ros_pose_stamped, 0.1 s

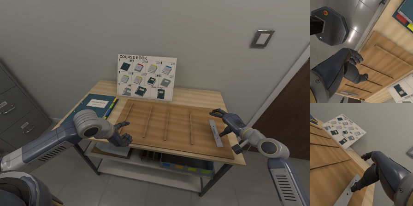R 572 -221 92, 50 28 -82, 71 41 57, 96, tips 15 -12 123, 23 106 124, 6 106 125, -10 40 67, -21 39 59. L 445 215 102, 84 -34 -43, 43 -9 90, 47, tips 15 -16 124, 21 -78 125, 4 -78 125, -13 -78 122, -28 -80 109. Base. Camera 115 13 595, 73 14 -66, 19 -98 0
right_pose: {position: {x: 0.5720, y: -0.2212, z: 0.0917}, orientation: {x: 0.477, y: 0.826, z: 0.258, w: 0.151}}
right_gripper: {position: 0.0960}
right_thumb: {thumb_x: 0.0146, thumb_y: -0.0119, thumb_z: 0.1231}
right_index: {index_x: 0.0234, index_y: 0.1056, index_z: 0.1244}
right_middle: {middle_x: 0.0062, middle_y: 0.1059, middle_z: 0.1252}
right_ring: {ring_x: -0.0098, ring_y: 0.0398, ring_z: 0.0668}
right_little: {little_x: -0.0211, little_y: 0.0389, little_z: 0.0593}
left_pose: {position: {x: 0.4454, y: 0.2151, z: 0.1023}, orientation: {x: 0.684, y: 0.498, z: 0.281, w: 0.453}}
left_gripper: {position: 0.0469}
left_thumb: {thumb_x: 0.0151, thumb_y: -0.0160, thumb_z: 0.1244}
left_index: {index_x: 0.0211, index_y: -0.0781, index_z: 0.1254}
left_middle: {middle_x: 0.0041, middle_y: -0.0779, middle_z: 0.1255}
left_ring: {ring_x: -0.0126, ring_y: -0.0782, ring_z: 0.1218}
left_little: {little_x: -0.0277, little_y: -0.0802, little_z: 0.1090}
base: {forward: 0.0000, left: 0.0000, turn_left: 0.000}

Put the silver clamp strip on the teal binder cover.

right_pose: {position: {x: 0.5724, y: -0.2207, z: 0.0914}, orientation: {x: 0.477, y: 0.826, z: 0.257, w: 0.152}}
right_thumb: {thumb_x: 0.0147, thumb_y: -0.0119, thumb_z: 0.1233}
right_index: {index_x: 0.0237, index_y: 0.1061, index_z: 0.1237}
right_middle: {middle_x: 0.0063, middle_y: 0.1062, middle_z: 0.1251}
right_ring: {ring_x: -0.0098, ring_y: 0.0398, ring_z: 0.0665}
right_little: {little_x: -0.0209, little_y: 0.0389, little_z: 0.0593}
left_pose: {position: {x: 0.4458, y: 0.2156, z: 0.1020}, orientation: {x: 0.683, y: 0.499, z: 0.279, w: 0.454}}
left_gripper: {position: 0.0468}
left_thumb: {thumb_x: 0.0153, thumb_y: -0.0165, thumb_z: 0.1244}
left_index: {index_x: 0.0212, index_y: -0.0783, index_z: 0.1254}
left_middle: {middle_x: 0.0042, middle_y: -0.0774, middle_z: 0.1257}
left_ring: {ring_x: -0.0126, ring_y: -0.0780, ring_z: 0.1217}
left_little: {little_x: -0.0278, little_y: -0.0807, little_z: 0.1090}
base: {forward: 0.0028, left: -0.0216, turn_left: 0.000}
